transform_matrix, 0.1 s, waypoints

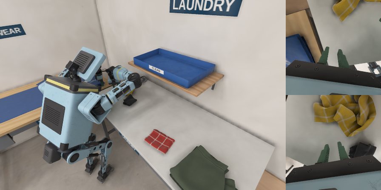R 465 -75 98, 9 0 -100, 51 -86 4, 28. L 451 100 111, 8 0 -100, -70 -71 -5, 29. Base. Camera -376 -933 860, 67 44 -59, 51 -86 -6
right matrix: 0.857 0.507 0.090 0.465 0.509 -0.861 0.004 -0.075 0.080 0.042 -0.996 0.098; gripper: 0.028
left matrix: 0.707 -0.703 0.081 0.451 -0.705 -0.709 -0.005 0.100 0.061 -0.054 -0.997 0.111; gripper: 0.029
base: 0.000 0.000 0.000

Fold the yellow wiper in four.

right matrix: 0.851 0.517 0.095 0.465 0.518 -0.855 0.011 -0.076 0.087 0.039 -0.995 0.097
left matrix: 0.701 -0.708 0.080 0.452 -0.711 -0.704 -0.003 0.098 0.058 -0.055 -0.997 0.111
base: 0.003 0.013 0.007
